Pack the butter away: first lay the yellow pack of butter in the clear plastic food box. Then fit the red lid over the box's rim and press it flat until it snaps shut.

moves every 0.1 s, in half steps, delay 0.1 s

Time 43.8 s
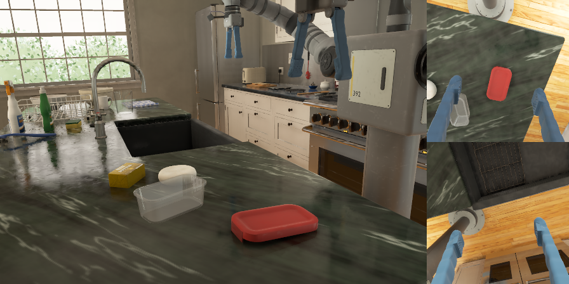C514 R523499610500600500474500596124e595465639 L554509420500600500542500409124e611474367

hold
L487504506501492502500
L469512514502480506500
L440524528506462513500
L412536541510444518500
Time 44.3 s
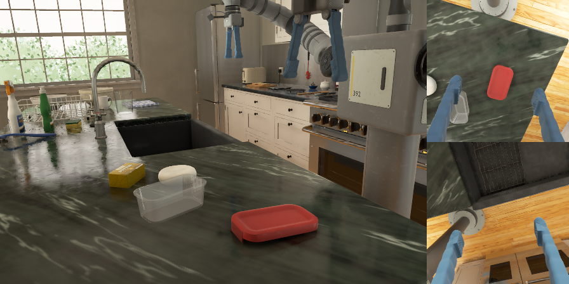C514 R523499610500600500474500596124e595465639 L549511422497600501551502414124e608476368

L394542550513432521500
L382546554517426522500
L379548557519424521500
L377548556523422522500e427572534
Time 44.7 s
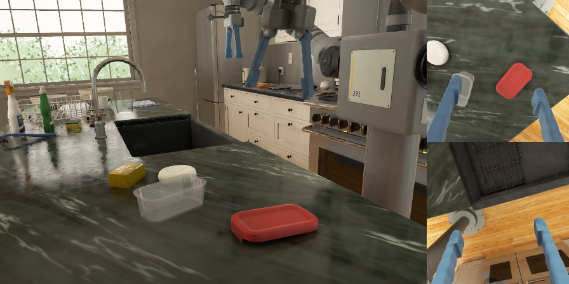C514 R523499610500600501474499596124e595465639 L530518430484599505580516443124e596484372

L377548557525422522500e430576540
L377548556528424523500e435580542
L377548557532426522500
L375546558533426521500
